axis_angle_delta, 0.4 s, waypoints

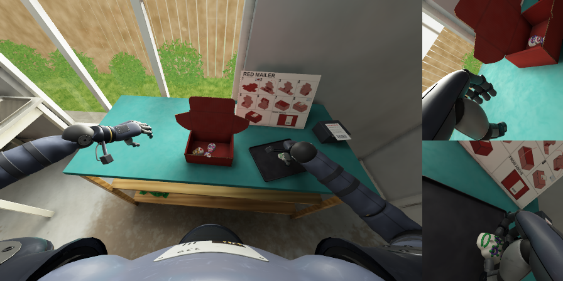R 467 -356 863, -6 -22 -97, 97 -25 0, 25, tips 16 19 107, 16 74 108, 6 45 64, -10 41 58, -21 40 53. L 502 298 955, 31 -3 -95, -61 76 -22, 47, tips 15 -16 125, 21 -78 125, 4 -78 126, -13 -78 121, -27 -80 109. Base. Head 0 53. Camera 125 0 1448, 61 0 -80, 0 -100 0

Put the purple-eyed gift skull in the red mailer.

right position: 0.8 4.5 5.4; rotation: -0.94 0.34 -0.01 2.0; gripper: 1.0; thumb: 0.0 0.3 -0.1; index: 0.0 -0.4 -0.1; middle: 0.0 0.0 0.0; ring: 0.0 0.0 0.0; little: 0.0 0.0 0.0
left position: 0.0 0.0 0.0; gripper: 4.7; thumb: 0.0 0.0 0.0; index: 0.0 0.0 0.0; middle: 0.0 0.0 0.0; ring: 0.0 0.0 0.0; little: 0.0 0.0 0.0
base: 0.0 0.0 0.0
